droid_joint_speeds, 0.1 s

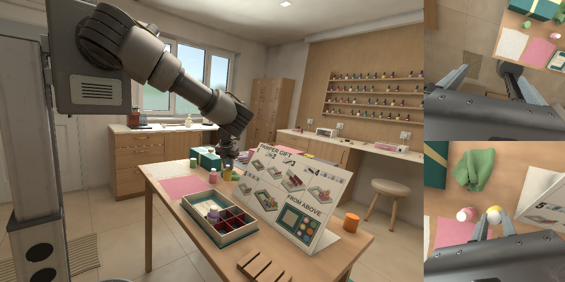R joints 61 16 -73 71 -67 -37 109, 623 -102 126, 32 11 -94, 34 -94 1, 27. L joints -19 138 24 112 -67 40 139, 429 429 527, 0 0 -100, 0 -100 0, 110. Torso joints 914. Base. Camera -28 -772 466, 60 76 -22, 79 -60 8

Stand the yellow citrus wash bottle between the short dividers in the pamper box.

[-0.13, 0.42, 0.11, 0.79, -0.30, -0.12, 0.40, 0.81, 0.00, 0.00, 0.00, 0.01, 0.00, 0.00, 0.01, 0.00, 0.000, 0.000, 0.000, 0.00]
